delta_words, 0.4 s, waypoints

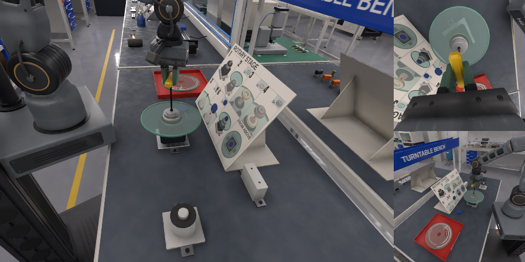R -60 277 584, 1 100 0, -99 1 13, 17. Base. Camera 511, 4 63 78, 100 -6 0

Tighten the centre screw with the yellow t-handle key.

R right 2 down 1 cw 48 close 17 B500500500
